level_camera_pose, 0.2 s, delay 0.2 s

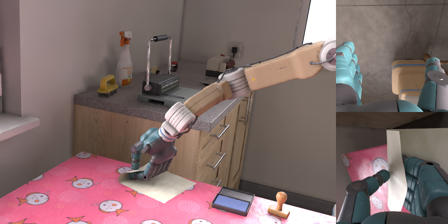R -43 586 1250, -43 85 32, 68 53 -50, 2, tips 0 -19 181, 43 9 183, 14 9 183, -14 9 183, -43 9 183. L 789 602 536, 0 100 0, -93 0 37, 156, tips 0 97 180, 43 -93 183, 14 -93 183, -14 -93 183, -43 -93 183. Camera 1363, 3 29 96, 100 -9 0
R489647562457585532568553450002t500500500i500500500m500500500r500500500l500500500 L697650384500600500407500537156t500500500i500500500m500500500r500500500l500500500

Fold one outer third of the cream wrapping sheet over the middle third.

R489648562448579532567561458000t500501500i500494500m500494500r500494500l500494500
